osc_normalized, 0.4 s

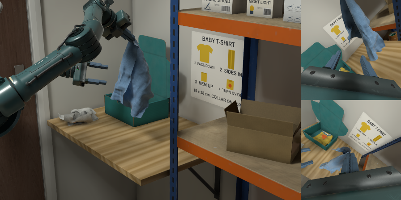R 667 -7 444, 79 10 -60, 52 -64 57, 2. L 629 134 279, 85 -49 -19, -46 -51 -73, 60. Base. Camera -292 -1390 754, 57 76 -31, 80 -61 -1

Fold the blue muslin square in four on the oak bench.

[0.000, 0.000, 0.000, 0.000, 0.000, 0.000, 1.00, 0.245, -0.059, 0.040, 0.222, -0.165, -0.123, -0.09, 0.000, 0.000, 0.000]
